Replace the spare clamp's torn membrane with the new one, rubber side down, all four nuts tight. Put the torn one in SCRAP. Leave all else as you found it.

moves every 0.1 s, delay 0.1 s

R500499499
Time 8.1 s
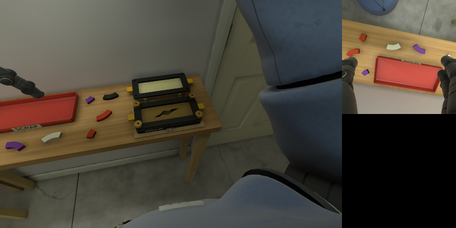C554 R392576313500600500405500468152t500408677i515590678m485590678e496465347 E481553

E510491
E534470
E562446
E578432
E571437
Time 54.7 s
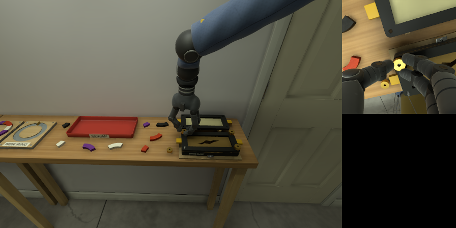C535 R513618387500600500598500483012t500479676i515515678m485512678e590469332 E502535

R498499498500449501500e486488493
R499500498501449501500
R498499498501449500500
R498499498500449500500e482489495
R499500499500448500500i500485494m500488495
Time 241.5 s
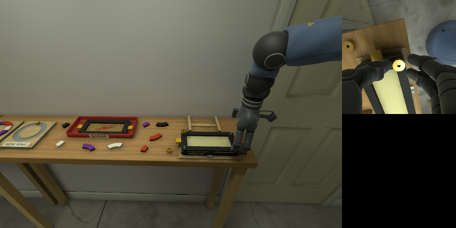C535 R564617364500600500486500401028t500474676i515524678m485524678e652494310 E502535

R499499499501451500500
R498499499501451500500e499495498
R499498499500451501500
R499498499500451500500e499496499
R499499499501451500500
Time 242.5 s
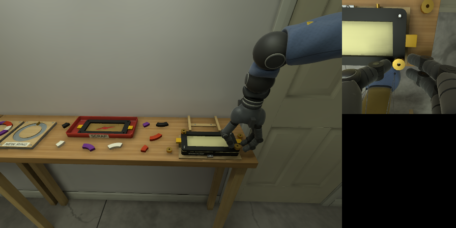C535 R564617364500600500599500510028t500474676i515525678m485524678e648488308 E502535

R499499499500451501500e499495497
R499499499501451501500
R499499499501459500500
R499498499500477500500t500500501
R499498499
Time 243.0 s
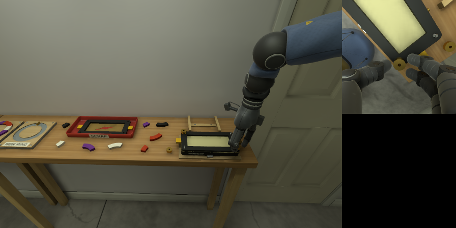C535 R564617364500600500566500575028t500474676i515525678m485524678e647486308 E502535

hold
hold
R499500499t500505500i500496500m500496500
Re505508502
R499500499t500505500i500496500m500496500
Rt500505500i500496500m500496500
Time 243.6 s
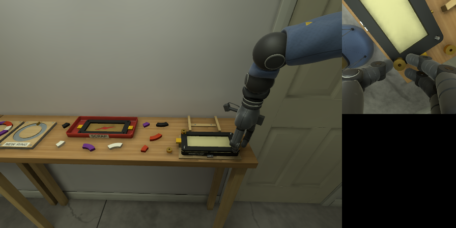C535 R564618364500600500566500575020t500478677i515521678m485521678e648487308 E502535

Rt500500499i500496500m500496500
Rt500500499i500496500m500496500
Ri500496500m500496500
Ri500501500m500496500
Rt500499500i500501500m500496500
R499499499501503500500m500499500e505507500
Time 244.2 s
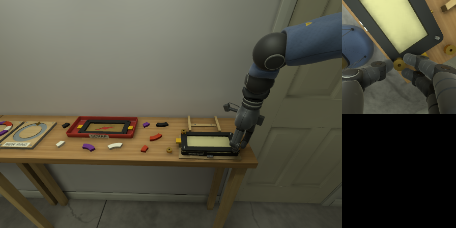C535 R564618364500600500566500575017t500478676i515518678m485515678e648488308 E502535

R499499499501519499500t500505499i500495499m500497499e508514502
R499499499500536499500t500509497i500492497m500494497
R498498500500544500500
R498498500500547500500t500510497i500493498m500494498e505507501
R499498500500548500500t500512495i500491497m500493497
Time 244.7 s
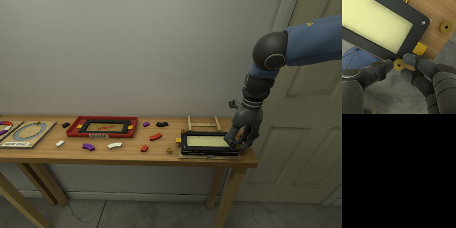C535 R564618363500600500597500523014t500479676i515516677m485513677e651492309 E502535

R499498500500548499500t500514495i500490497m500492497e503506502
R499498500500548499500t500516493i500488495m500491496
R500498500500547500500t500515494e504506500
R500498500500547500500t500516494m500491497
R500498500500548500500i500488496e504506500
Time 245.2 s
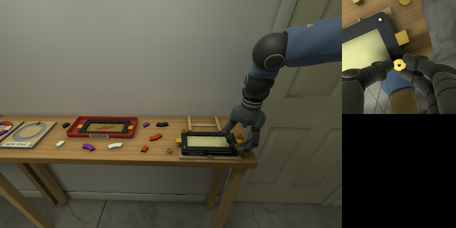C535 R564618364500600500580500440012t500479676i515516677m485512677e652495310 E502535

R500498500500548499500
R501498500500548499500
R501498499500548499500e504506500
R501498499500548500500
R501498499500548500500e503505499
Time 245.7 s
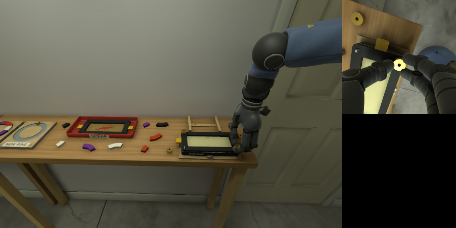C535 R564618364500600501503501400012t500479676i515516678m485513677e654498310 E502535

R501498499499548500500e499498498
R501498498499546499500
R501498498499546499500e501502500
R501498498500547499500
R500498497500547500500e503505500
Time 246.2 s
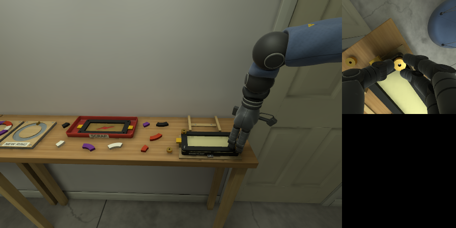C535 R564617364500600500425500433012t500480676i515516678m485513678e654498310 E502535

R500498497500547500500
R500498497499548500500e503506500
R500498497499548499500
R499498497499548499500e503506501
R499498498500536500500t500513494i500488495m500488495
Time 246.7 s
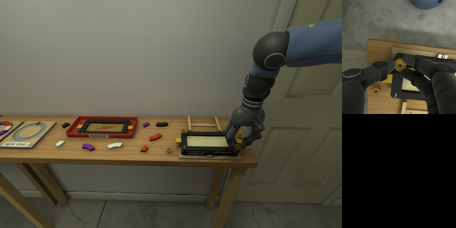C535 R564617363500600500401500515010t500482676i515514678m485515678e654500311 E502535

R499499499500517500500
hold
hold
R499498499500520500500e502503499
R499498499500540500500
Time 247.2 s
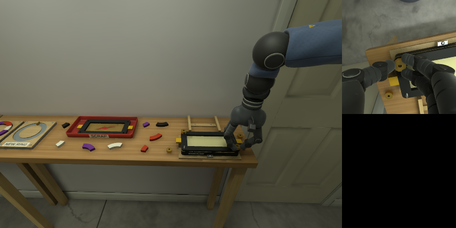C535 R564617363500600500412500547010t500482675i515513677m485515678e655501311 E502535

R499499500500535500500i500491496m500486494
R499499500
R499498500500504500500
hold
hold
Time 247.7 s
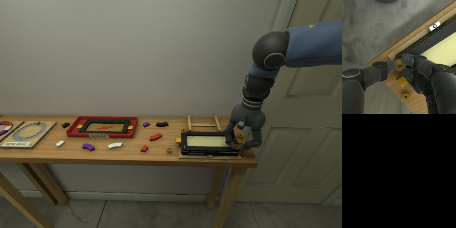C535 R564617363500600500425500566010t500482675i515513677m485516678e655502312 E502535

R499499500500520500500e502501499
R499499500500540500500
R499499500501534500500
R500499500501516500500t500513495i500494497m500484493
hold
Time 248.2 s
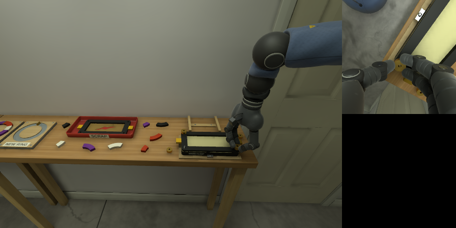C535 R564617363500600500457500590010t500481675i515510676m485517678e656503312 E502535

hold
Rt500512496i500497499m500485494
R500499500t500505498i500499499m500493497
R500498500t500499500i500501500m500501500
R500496500t500498500i500502500m500502500
R500489500t500497500i500503500m500502500e500494496
R501482501500497499500t500496500i500504501m500503500e500490494
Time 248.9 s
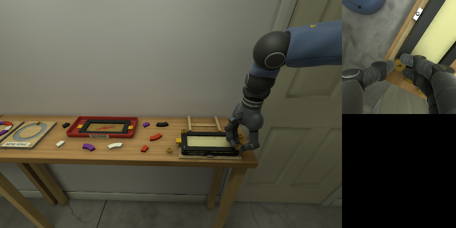C535 R564616363500600500458500591013t500479675i515512676m485518679e656502311 E502535

R502483503500481500500t500492501i500513501m500510500e499491494
R502489506500463500500t500494501i500513502m500509500e500495496
R504493510501456500500e500497498
R506496513501455500500i500505501m500502500e499498499
R507497514500456500500t500499500i500503500e499498500
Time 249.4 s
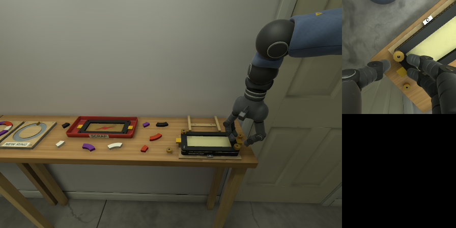C535 R566611367500600500418500558032t500472676i515525678m485528679e655498309 E502535

R507498514500456500500i500502500e498499501
R507498515501456500500e498498501
R506498514501456500500e498498501
R507498514501456500500e498498501
R507499514501456500500e497498501
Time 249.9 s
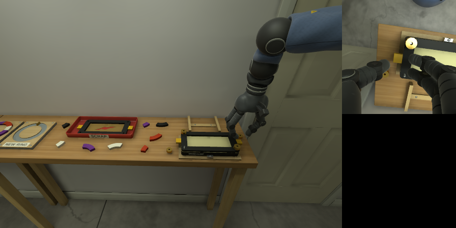C535 R570610375500600500402500480034t500471676i515527678m485528679e653496309 E502535

R507498515501456500500e496497502
R507499514501456500500e496497502
R506499514501456500500e496497502
R507499514501456500500e495497502
R507499515501456500500e495496503
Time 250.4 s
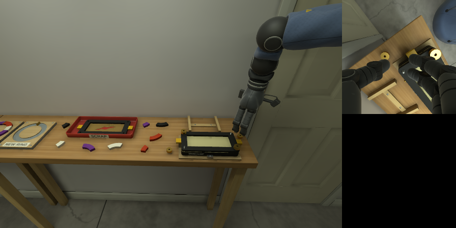C535 R575610384500600500448500415034t500471676i515527678m485528679e650493310 E502535

R507500514501456500500e495496503
R505502512501455500500e495497504
R504504508501456500500e496499503
R502511505501469500500e501509506
R500518501e508524509
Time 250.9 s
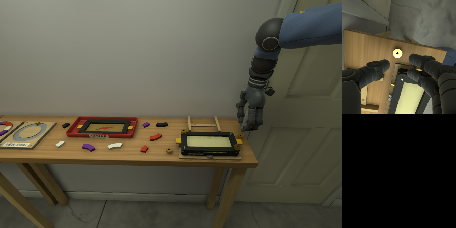C535 R578612390500600500525500403034t500471676i515527678m485528679e648492312 E502535

R500523499e508526510
R500523499
R499514499
R498504498
R498499498
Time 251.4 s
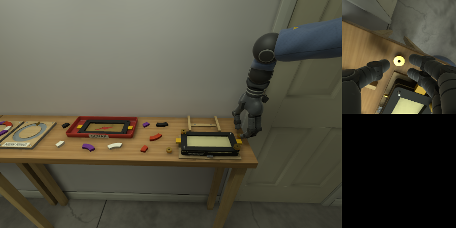C535 R578623390500600500530500405034t500471676i515527678m485528679e650500315 E502535

hold
Rt500502500i500498500m500496499
R499504500t500504500i500496500m500494499
R498509501500499500500
R498511501t500504500i500496500m500495500
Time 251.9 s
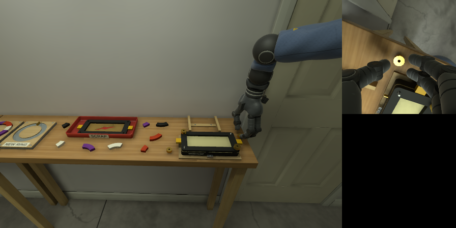C535 R578624391500600500530500405028t500474676i515525678m485524678e650501316 E502535

R499509500t500504500i500496500m500496500
R499505499t500504500i500496500m500496500
R499502498t500504500i500496500m500495500
R499500499t500504500i500496500
Rt500504500i500496500m500496500
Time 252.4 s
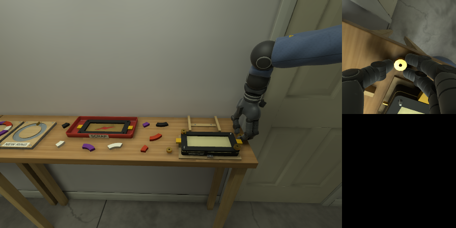C535 R578628391500600500531500405017t500479676i515520678m485518678e650503317 E502535

Rt500499500i500496500m500495500
Rt500501500i500499500m500498500
Rt500507497i500496498m500495498
Rt500513495i500493497m500493497
Rt500514494i500491496m500492496
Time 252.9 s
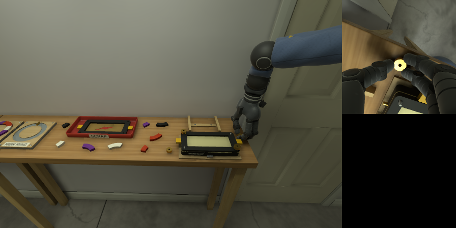C535 R578628391500600500531500405013t500481676i515517678m485515678e650503317 E502535

Rt500513495i500491497m500491496
R499495499
R499491499
R499482499t500511496
R499473498
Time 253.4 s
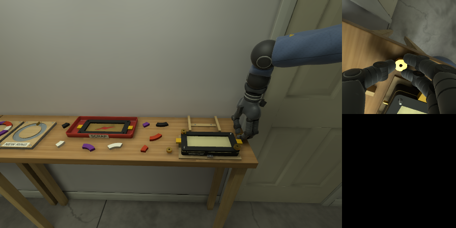C535 R578626391500600500531500405011t500483675i515517678m485515678e650501316 E502535

R499468499e498485492
R498468499500499499500
R496476498500483499500
R492485497500463500500
R489492495500452500500e492488500
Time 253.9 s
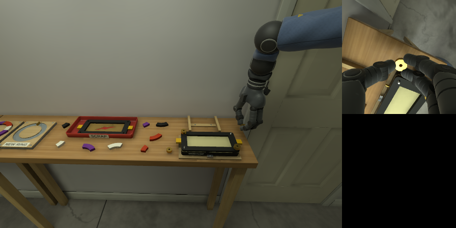C535 R577613391500600500547500412011t500483676i515517678m485515678e648494313 E502535

R486496493500449500500e489487501
R483498491500448500500e489488502
R482498491500447501500e490490502
R483498491500447501500e490490502
R484499491500448500500e489491503
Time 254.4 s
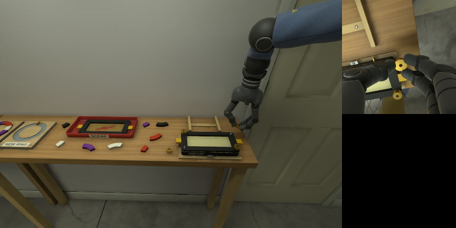C535 R570611387500600500599500488011t500483676i515517678m485515678e642486314 E502535

R486501493500448500500e490492503
R488505495500448501500e491494503
R493506496500463501500e497501504
R497503498500484500500e504508504
R499501499
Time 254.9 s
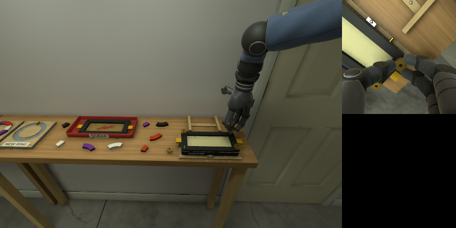C535 R564614384500600500577500564011t500483676i515517678m485515678e638484315 E502535

R500500499500500500500
hold
hold
R498500499e506509502
R498501499e510514503
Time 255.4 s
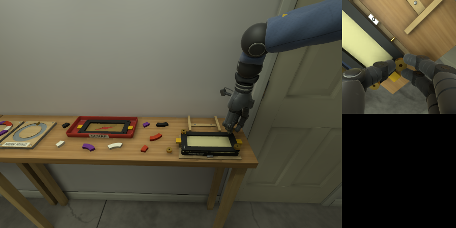C535 R564614384500600500576500565011t500483676i515517678m485515678e639485316 E502535

R499503499e510516504
R500504499500500500500e508514504
R499503499e505510503
R498502499
R498501499
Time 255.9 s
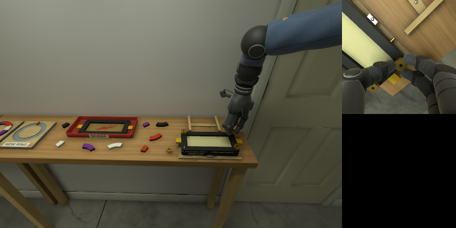C535 R564616384500600500576500565011t500483676i515517678m485515678e642491317 E502535

hold
hold
R498498500500520500500t500512495i500489496m500490496
R498498500500540500500t500513495m500489496
R498498500500548500500e505511503
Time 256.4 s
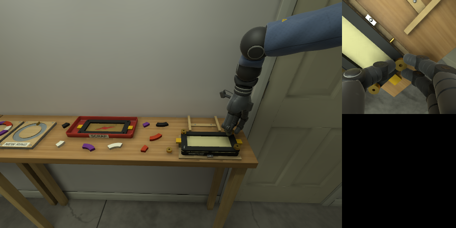C535 R564617385500600500587500548011t500482676i515517677m485515678e643493318 E502535

R498498501500549499500
R498498501500549499500
R499498501500549500500e505510502
R500498501500549500500
R500498500500549500500
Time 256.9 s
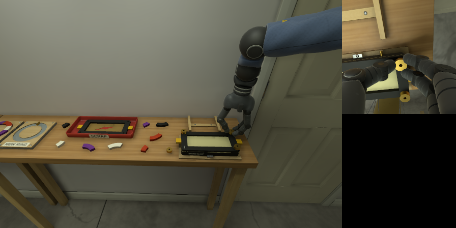C535 R564617385500600500592500461011t500482676i515517677m485515678e645497319 E502535

R500499500500549499500e505510502
R500498500500549499500
R500498500500549499500e505509501
R501499499500549500500
R501498499500549500500e504509501
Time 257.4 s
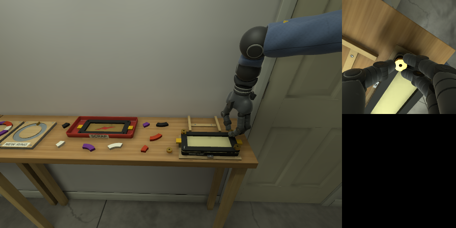C535 R564617386500600501525501403011t500482676i515517677m485515678e648502320 E502535

R501498499499549500500
R500498498499549500500e504508501
R500499498500549500500
R500498498500549499500
R500498497499548499500e503508502
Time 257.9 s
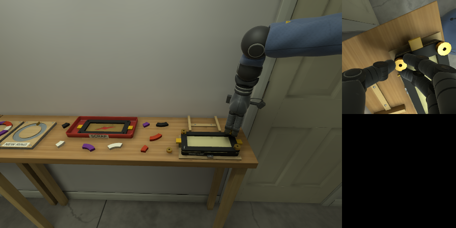C535 R565617386499600501439500421011t500482676i515516677m485515678e649506320 E502535

R499499497499548500500
R499498497500549500500e502507501
R499498497500549500500
R498498498499549500500
R498499498499548500500e502508502
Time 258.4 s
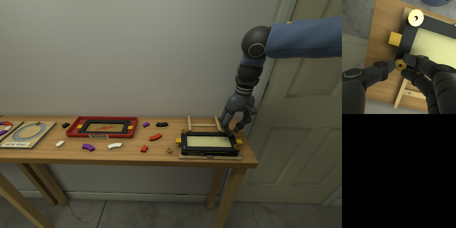C535 R565617385500600501400500499011t500482676i515516677m485515678e651510321 E502535

R498499498499547500500
R497498498500546500500e497493499
R498499499500546500500e496489498
R497498499500547500500
R498498500500548500500e502507501
